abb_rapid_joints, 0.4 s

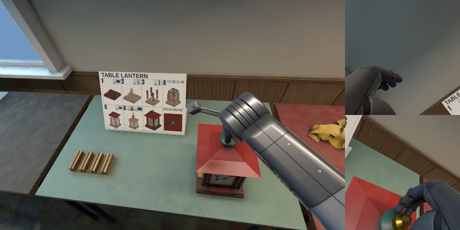R joints 34 96 -33 113 66 -67 55, 398 -511 293, -1 0 -100, 87 -49 -1, 30, tips 15 25 124, 24 70 126, 5 70 126, -10 43 56, -22 42 51. L joints 90 23 -42 98 47 -88 35, 548 63 586, 47 -17 -87, -81 30 -50, 96, tips 15 12 123, 21 -106 124, 4 -106 125, -13 -107 122, -28 -104 102. Torso joints 382. Base. Camera 101 -330 750, 66 -4 -75, -13 -99 -6
T_ROB_R: MoveAbsJ [33.7,96.3,-32.6,112.6,65.8,-66.5,54.9], vmax, fine, tool0;
T_ROB_R: g_MoveTo 29.6;
T_ROB_R: Set_thumb [14.6,25.1,124.4];
T_ROB_R: Set_index [23.7,69.7,125.8];
T_ROB_R: Set_middle [5.3,69.7,125.6];
T_ROB_R: Set_ring [-10.0,42.6,56.1];
T_ROB_R: Set_little [-22.1,41.9,50.9];
T_ROB_L: MoveAbsJ [90.3,23.0,-42.2,97.8,47.0,-87.8,35.3], vmax, fine, tool0;
T_ROB_L: g_MoveTo 96.0;
T_ROB_L: Set_thumb [15.0,12.0,123.1];
T_ROB_L: Set_index [21.1,-105.6,124.2];
T_ROB_L: Set_middle [4.0,-106.2,125.3];
T_ROB_L: Set_ring [-12.6,-106.9,121.5];
T_ROB_L: Set_little [-28.1,-104.4,102.2];
Set_torso [381.6];
Set_base [0.0,0.0,0.0];

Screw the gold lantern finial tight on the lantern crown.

T_ROB_R: MoveAbsJ [37.7,100.1,-40.4,101.8,99.0,-49.4,-2.7], vmax, fine, tool0;
T_ROB_R: g_MoveTo 30.1;
T_ROB_R: Set_thumb [14.7,24.8,124.4];
T_ROB_R: Set_index [23.6,70.2,125.9];
T_ROB_R: Set_middle [6.3,69.4,125.6];
T_ROB_R: Set_ring [-9.9,41.1,62.4];
T_ROB_R: Set_little [-21.7,40.2,56.5];
T_ROB_L: MoveAbsJ [90.2,23.0,-42.3,97.8,46.9,-87.8,35.3], vmax, fine, tool0;
Set_base [0.1,0.1,0.0];
